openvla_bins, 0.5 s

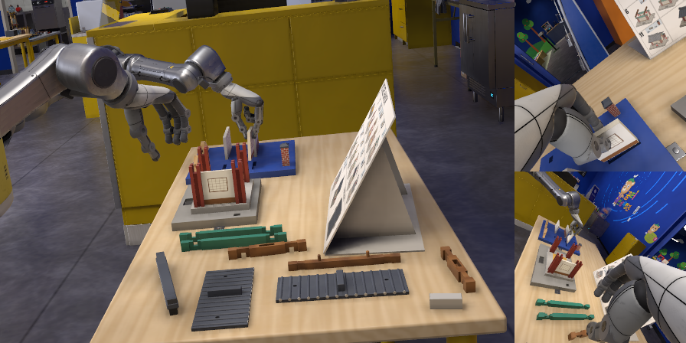R -173 -49 1323, 25 84 48, 49 -54 68, 40, tips 14 23 134, 25 79 135, 6 79 136, -11 80 131. L -18 -104 1997, 10 96 27, -99 8 8, 0, tips 17 -40 133, 18 -58 135, 7 -47 71, -11 -45 62. Base. Camera 536, -11 -96 -27

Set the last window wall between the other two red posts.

128 128 128 128 128 128 97 128 128 128 128 128 128 128 128 128 128 128 128 115 116 94 132 183 142 0 128 128 128 128 128 128 128 127 127 128 126 127 128 128 128
